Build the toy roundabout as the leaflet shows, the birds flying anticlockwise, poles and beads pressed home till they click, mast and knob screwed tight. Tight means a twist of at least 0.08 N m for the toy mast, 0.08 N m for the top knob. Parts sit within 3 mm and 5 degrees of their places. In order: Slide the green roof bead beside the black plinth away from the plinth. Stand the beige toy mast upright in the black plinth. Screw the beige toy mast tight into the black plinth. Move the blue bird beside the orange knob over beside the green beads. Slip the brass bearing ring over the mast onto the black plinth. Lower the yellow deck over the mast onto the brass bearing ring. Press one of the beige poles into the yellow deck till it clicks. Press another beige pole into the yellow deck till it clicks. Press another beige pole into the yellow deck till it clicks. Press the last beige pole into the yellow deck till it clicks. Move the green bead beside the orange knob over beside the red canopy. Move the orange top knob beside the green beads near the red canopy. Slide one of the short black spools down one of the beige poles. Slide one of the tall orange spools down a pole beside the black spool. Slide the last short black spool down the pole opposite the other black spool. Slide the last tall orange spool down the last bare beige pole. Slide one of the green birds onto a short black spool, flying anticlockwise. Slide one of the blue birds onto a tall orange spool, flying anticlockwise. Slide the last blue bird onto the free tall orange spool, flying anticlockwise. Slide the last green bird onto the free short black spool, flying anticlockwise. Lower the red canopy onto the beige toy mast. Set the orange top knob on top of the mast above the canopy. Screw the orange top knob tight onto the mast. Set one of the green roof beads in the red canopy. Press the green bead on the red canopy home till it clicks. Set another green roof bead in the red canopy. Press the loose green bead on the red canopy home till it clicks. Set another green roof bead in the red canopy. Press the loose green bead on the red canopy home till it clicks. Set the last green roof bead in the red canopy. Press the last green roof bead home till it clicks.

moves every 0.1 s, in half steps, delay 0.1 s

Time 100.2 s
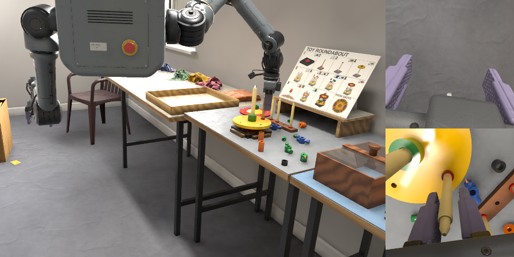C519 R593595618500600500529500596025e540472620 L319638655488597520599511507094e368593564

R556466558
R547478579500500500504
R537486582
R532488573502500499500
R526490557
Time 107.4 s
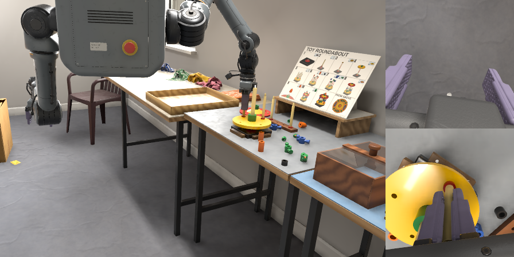C519 R566600626500600500529500596023e521470627 L319638655488597520599511507094e368593564

hold
R499494498
R500468500
R500438500
R500416500e470438466
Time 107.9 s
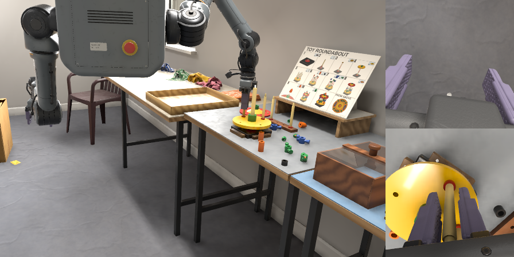C519 R566595626500600500529500596025e518465625 L319638655488597520599511507094e368593564

R504408500500502500503
R524414498498506501500
R548430497498510501505
R580458496500512500500e549488476
R602486495500514500500e579508483
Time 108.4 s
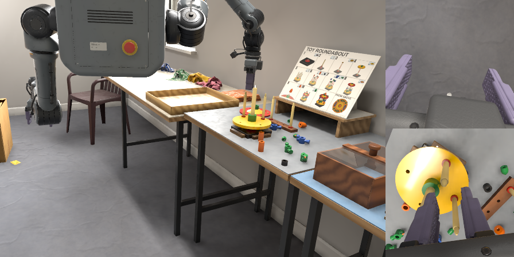C519 R573574625500600500534500594030e518453616 L319638655488597520599511507094e368593564

R610504493500514500500e591524488
R610516493500512500505e591536488
R606528495500512500500e591544488
R602536495500512500500e589550484
R595542495502512499500e581554482
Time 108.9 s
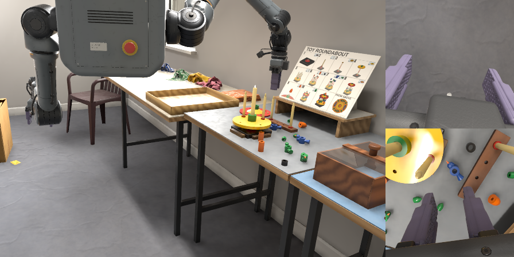C519 R600576624499600500545501589035e538460613 L319638655488597520599511507094e368593564

R584544496501512497503e571554480
R562538497501508497500
R541526501502506499500
R521514500
hold
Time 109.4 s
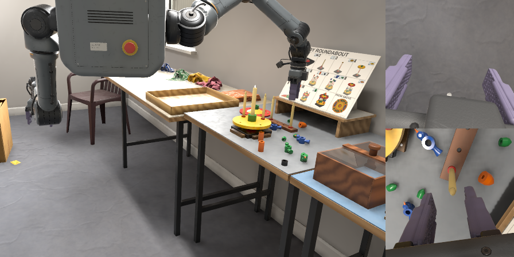C519 R621586623500600500553500585038e557474608 L319637655488597520599511507094e368593564

hold
hold
hold
hold
R500528500
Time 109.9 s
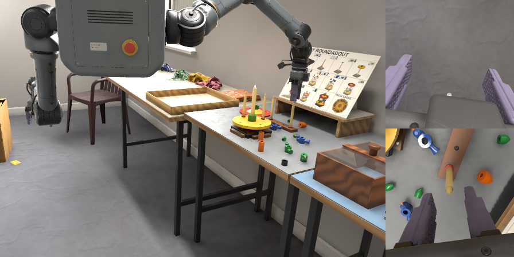C519 R621587623500600500553500585038e557474608 L319638655488597520599511507094e368593564

R501556502
R500568500
R500568500
R500562500
R500552500
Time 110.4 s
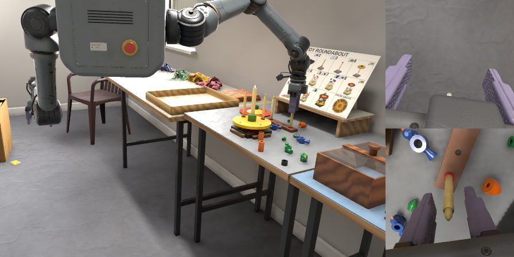C519 R621602623500600500553500585038e560483610 L319638655488597520599511507094e368593564

R500542500
R500534500e510520497
R500518500
R500506500
hold
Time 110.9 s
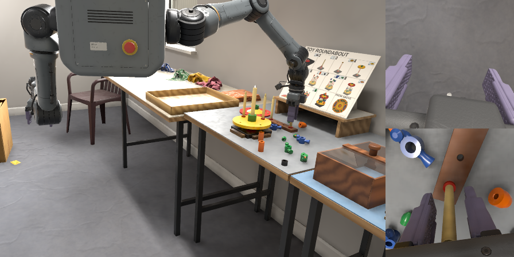C519 R621611623500600500553500585038e563490610 L319638655488597520599511507094e368593564

R501500502500500500462
hold
hold
hold
hold
hold
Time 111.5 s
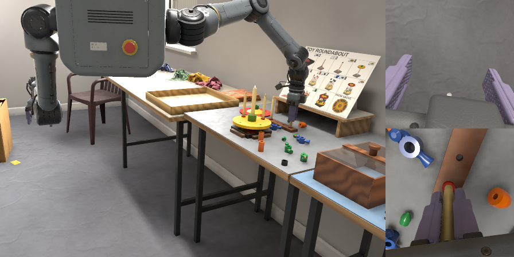C519 R621611623500600500553500585011e563491610 L319638655488597520599511507094e368593564

R498494501
R496470497
R490446494
R467442481
R443450465e456436512
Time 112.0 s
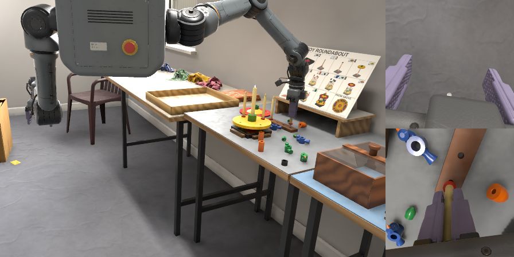C519 R619603622500600501553499585011e558482611 L319638655488597520599511507094e368593564

R422466451e448438514
R412478445e447448515
R409484444e448456514
R409484444e450460513
R415484448e456466510
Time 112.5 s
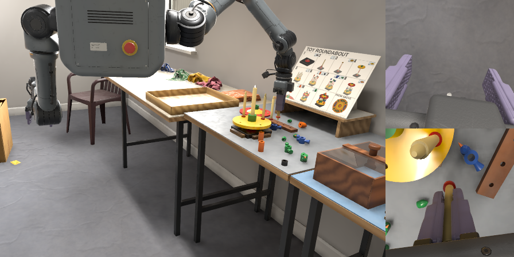C519 R597595608500600501553499585011e544468615 L319637655488597520599511507094e368593564

R424486452e462472505
R442490463e471480502
R460494476e480486501
R480496488
hold
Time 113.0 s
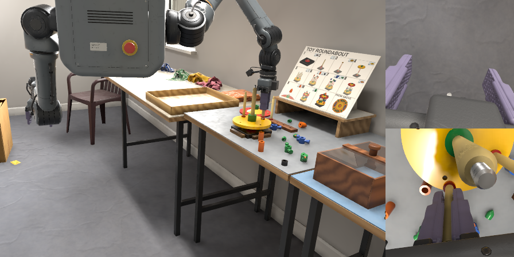C519 R581592598500600500553500585011e537463615 L319638655488597520599511507094e368593564

R500500500
hold
R500504500
R500518500
R500534500
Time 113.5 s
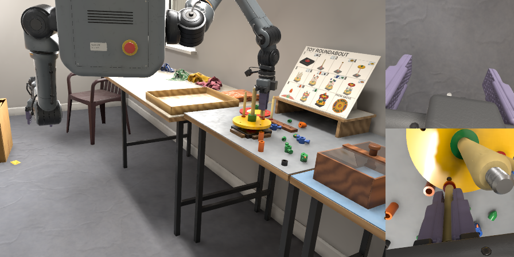C519 R580593598500600500553500585011e537463616 L319638655488597520599511507094e368593564

R499538498
R500534500
R500528500
R500522500
R498514501500500500500
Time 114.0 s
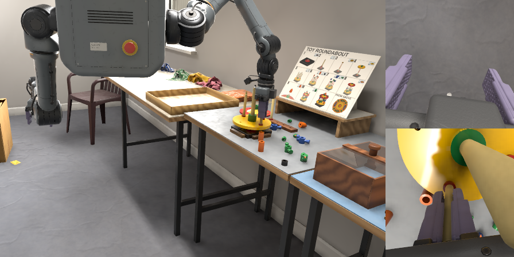C519 R581601598500600500553500585011e542469618 L319638655488597520599511507094e368593564

hold
R496500502
R496488502
R496486502e494486497
hold
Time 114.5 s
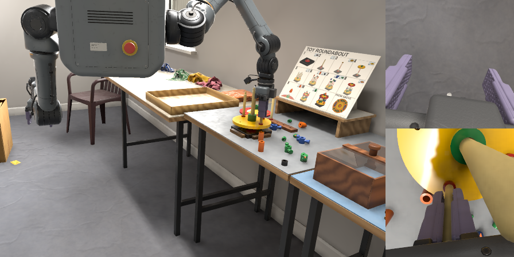C519 R580600598501600499553500585011e541469618 L319638654488597520599511507094e368594564

hold
hold
R500502500
R500504500501500502514
R500504500
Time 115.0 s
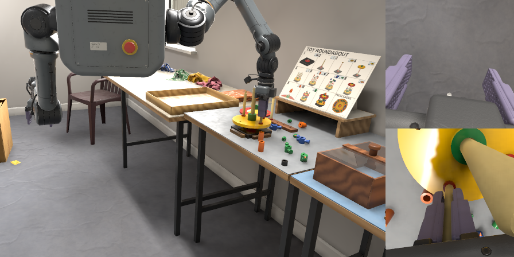C519 R580600598500600500553500585011e541468617 L319638655488597520599511507094e368593564

hold
hold
hold
hold
R504496498
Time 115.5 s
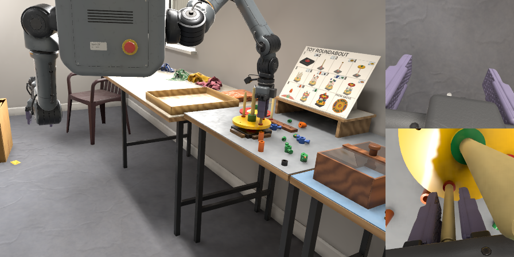C519 R580600598500600500553500585025e542469617 L319638655488597520599511507094e368593564

R523480488
R543462484500498500500
R554456512500494500503
R554462550500492500505
R544474583500488500500e491494500
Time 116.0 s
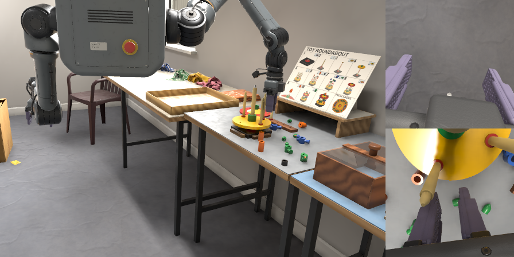C519 R591591601500600500550500587025e542466615 L319638654488597520599511507094e368593564

R531486601500486500507e490502507
R526492608500486500500e493510513
R527492610502488499503e498516513
R527492610502488499500e504520512
R527492606500486500500e510524510
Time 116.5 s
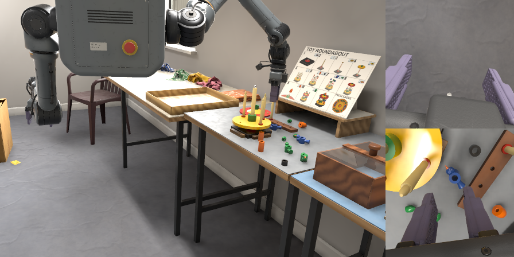C519 R599588630500600500539500592035e541469618 L319638655488597520599511507094e368593564

R527492601500486500500e515528508
R522494592502488499503e516528505
R518496572502492499500
R513496550502494499500
R508498523
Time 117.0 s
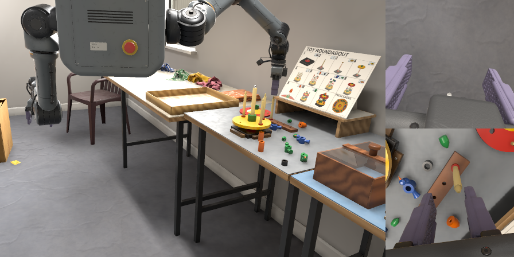C519 R604587651500600500530500595038e545475619 L319638655488597520599511507094e368593564

hold
hold
R500528500
R500556500
R499568498
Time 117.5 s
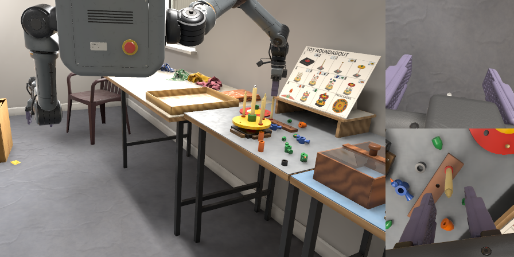C519 R605593653500600500529500596038e547481620 L319638655488597520599511507094e368593564

R500568500
R501560502e506552515
R502552499e500550516
R500542500500500500500e497548515
R498534501e497538511
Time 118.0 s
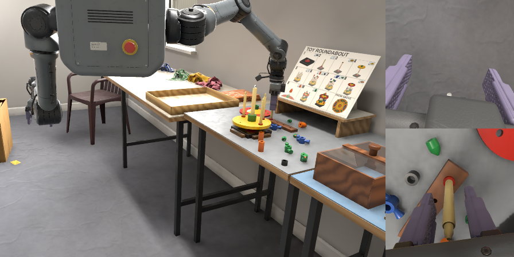C519 R605608653500600500529500596038e548494624 L319638655488597520599511507094e368593564

R498520501e498520505
R500506500
hold
R502500499500500500462
hold
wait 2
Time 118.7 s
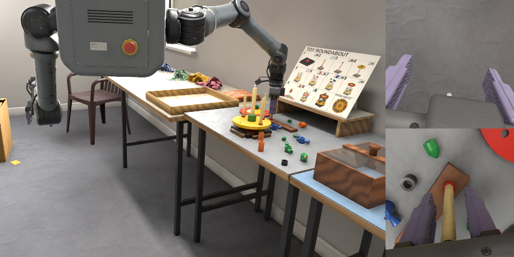C519 R605611653500600500529500596038e548497625 L319638655488597520599511507094e368593564

hold
hold
hold
hold
R498494501
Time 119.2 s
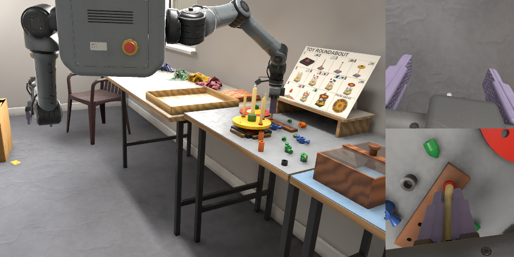C519 R605611653500600500529500596011e548497625 L319638655488597520599511507094e368593564

R496470502
R488446504
R463440515
R435448523
R414464530
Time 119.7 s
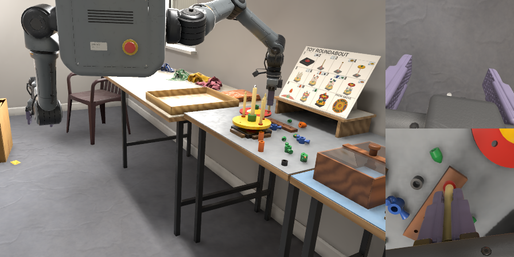C519 R599600655500600501529499596011e543489626 L319638655488597520599511507094e368593564

R403476534e426458519
R398482530e424462515
R397482519e414470517
R394484502e404476515
R397488480
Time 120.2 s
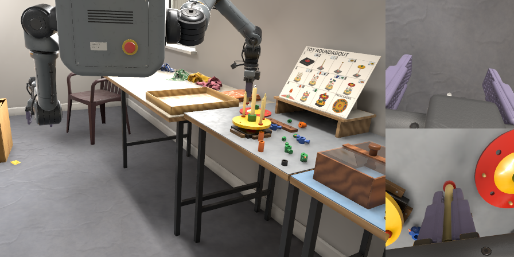C519 R572593662500600501529499596011e521478631 L319638655488597520599511507094e368593564

R406494455
R418496435e410486498
R436498419e424494498
R454500406e449490493
R482500398e480488492
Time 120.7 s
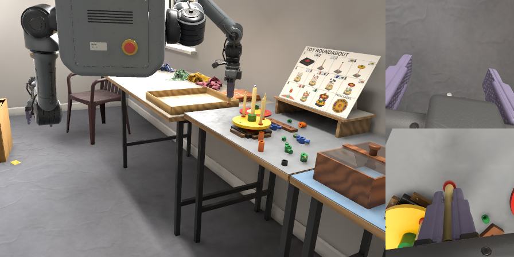C519 R549592643500600501529499596011e494472631 L319637655487597520599511507094e368593564

R504500393e507492496
R523500395e531496499
R534500398e548500501
R538500405e558506503
R534500416e559504500
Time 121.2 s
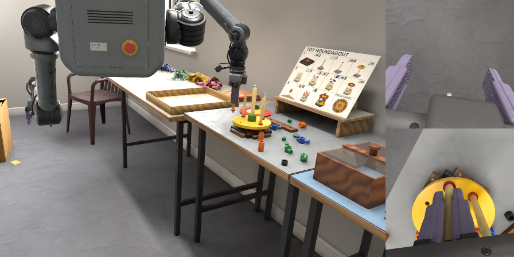C519 R555592615500600501529499596011e503471631 L319637655488597520599511507094e368593564

R527500436
R519500458
R509500479
R503500494
hold
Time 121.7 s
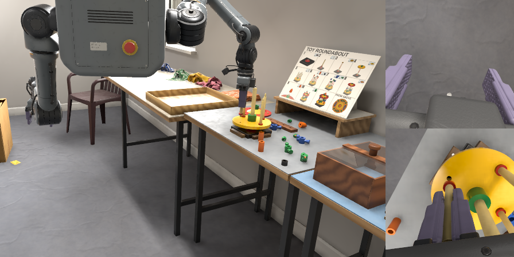C519 R560592604500600500529500596011e511472630 L319638655488597520599511507094e368593564

R500500500
R500504500
R500518500
R498534501
R498538501
R500534500
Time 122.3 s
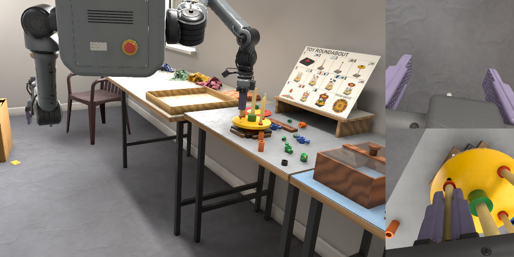C519 R559597605500600500529500596011e513477632 L319638655488597520599511507094e368593564

R500528500
R500522500
R498514501
R498512501
R498500501
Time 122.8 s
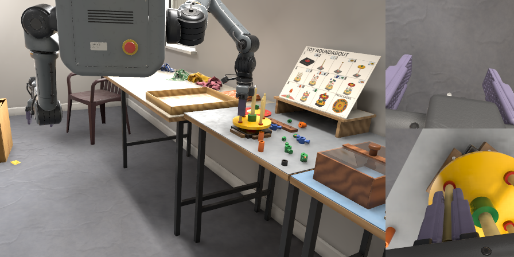C519 R560601605501600500529499596011e514480633 L319638655488597520599511507094e368593564

R498488501
R498486501
R500492500
Re503492496
hold
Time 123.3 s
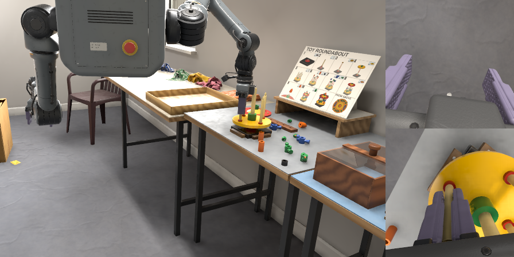C519 R559599605500600500529500596011e514478633 L319638655488597520599511507094e368593564

hold
R500502500
R500506500500500500514
hold
hold
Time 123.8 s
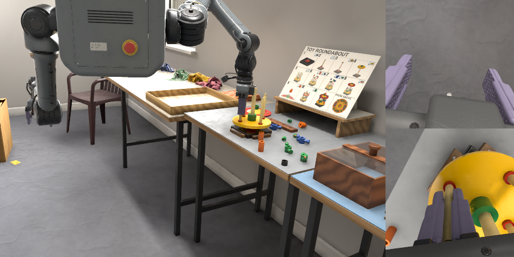C519 R559600605500600500529500596011e515478633 L319637655488597520599511507094e368593564

hold
hold
hold
R500496500
R500468500500502500500
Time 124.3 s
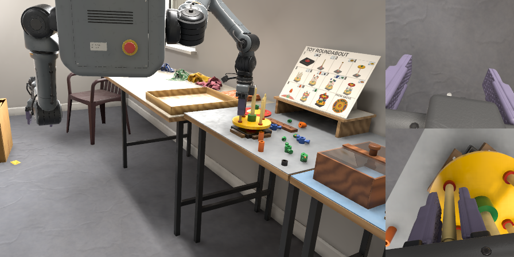C519 R559600605500600500529500596025e514478633 L319638655488597520599511507094e368593564

R501436502500506500500
R501412502501514497500
R501404502503524496500e454424461
R501408502505532497500
R506418503505538497503
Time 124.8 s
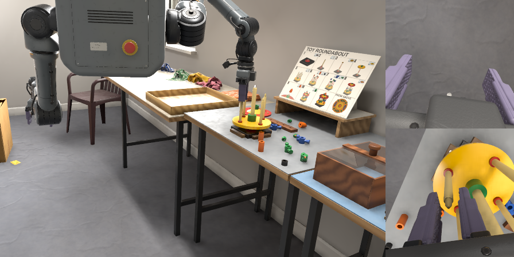C519 R559580605502600502542498591025e504461624 L319637655488597520599511507094e368593564

R516432509505538497500
R526444518505538497500
R537458528505538497500
R547468534505538497500e516482483
R557480538508536498500
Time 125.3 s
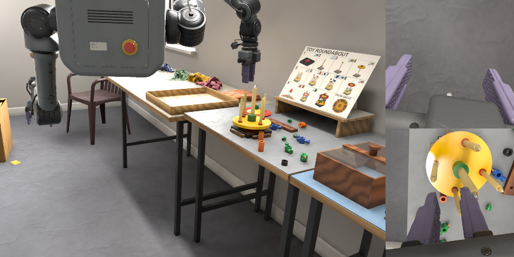C519 R566564610506600506572492569028e501452618 L319638655488597520599511507094e368593564

R564488543508536498500
R569496545508538498500
R571500548508538498503
R569504549509536500500e554506496
R568508547511536499504e555506493
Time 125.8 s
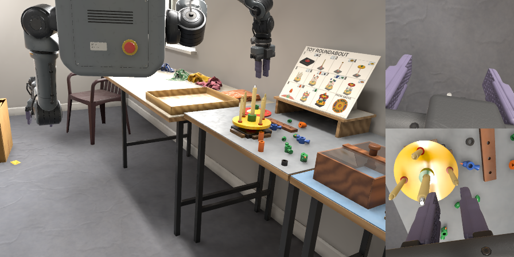C519 R583561621510599510590487542028e511453617 L319638655488597520599511507094e368593564

R567516544511538499500e554512496
R561524542509538500500e553520501
R556534541509536500500e551524502
R554542537511536499500
R549550533512536501503
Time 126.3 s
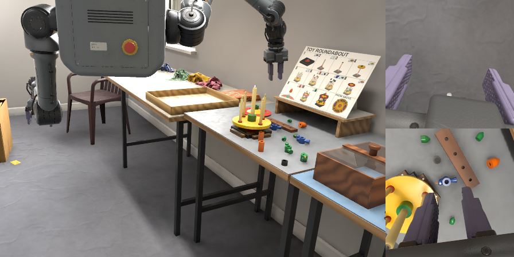C519 R601568634514598514599485504032e530459617 L319637655488597520599511507094e368593564

R546558530512536501500
R543566529512536501500
R539570527512536501500
R539572527512536501500
R539572527513536502500e552552495
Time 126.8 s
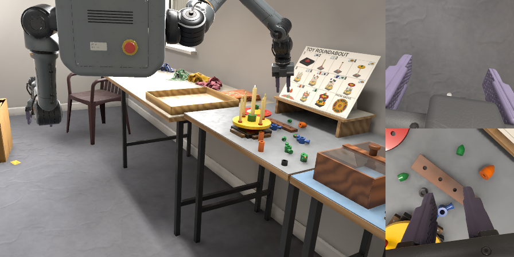C519 R614585642518596519594488468035e544472618 L319638655488597520599511507094e368593564

R539572527513536502500e553554490
R539572527513536502503
R538568525513534502500
R533562523513530502500e525566505
R526548518510524502500e511560512
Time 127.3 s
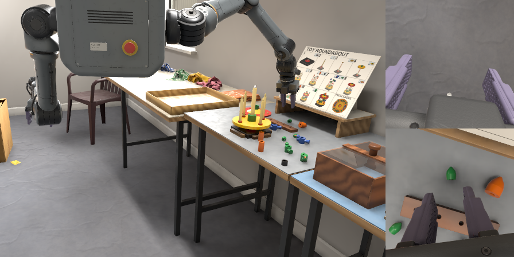C519 R624604650522595523578497438038e556488616 L319637655488597520599511507094e368593564

R516534512505516502500e504546512
R507518505503508501500e499524507
hold
R500500500
hold
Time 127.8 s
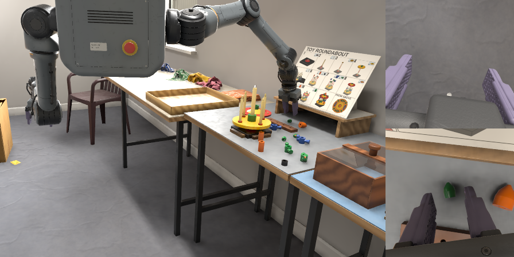C519 R627610652524594524572500430038e556495618 L319638655488597520599511507094e368593564

R501504502
R506526508500496500500e499534507
R511550512500494500500e499566512
R509554513e502574508
R508542511e500558504
R506522506e500532504
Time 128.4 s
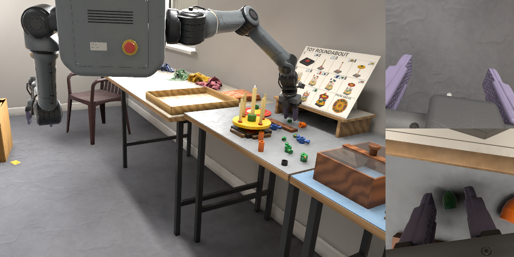C519 R629620655523594525573500432038e557509620 L319638655488597520599511507094e368593564

hold
hold
R500500500500500500462
R500500500
hold
hold
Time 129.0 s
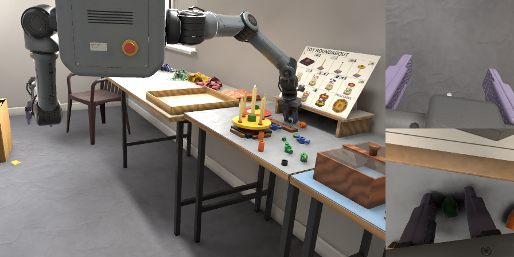C519 R630622655523594525573500432034e556510620 L319638655488597520599511507094e368594564

hold
hold
R498496501
R482478505e476482519
R462460509e454466536
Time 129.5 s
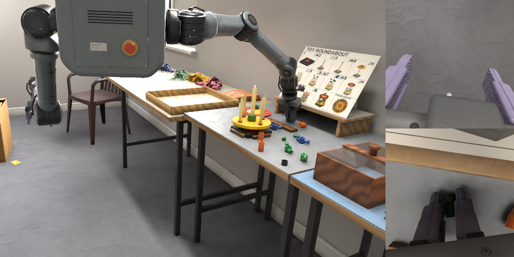C519 R629621655523594525573500432017e556510620 L319638654488597520599511507094e368594564

R436454516e440448541
R416460518
R405474517500502500500
R401488519
R399504520498502501500e407492538
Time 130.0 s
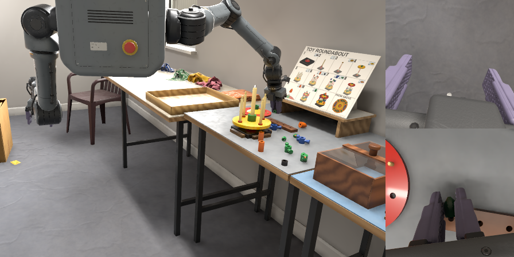C519 R606611660524594526573500432017e535495632 L319638655488597520599511507094e368593564

R404516520e395522540
R410526519e398540534
R422530515500502500500e408542524
R442526511e431536514
R464520508e458524507
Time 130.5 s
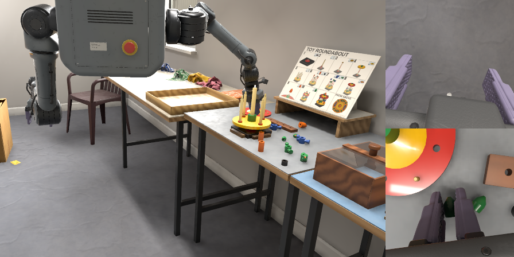C519 R584617664524594525572500430017e509504640 L319637655487597520599511507094e368593564

R484510504e483512502
R496502500
hold
hold
hold
hold
